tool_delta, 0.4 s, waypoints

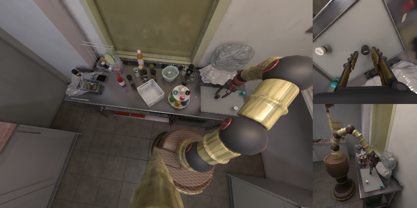R 575 844 415, 0 100 0, -77 0 64, 47. Base. Camera 928, 0 93 36, 100 0 0

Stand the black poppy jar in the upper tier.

R500503537 B500500500
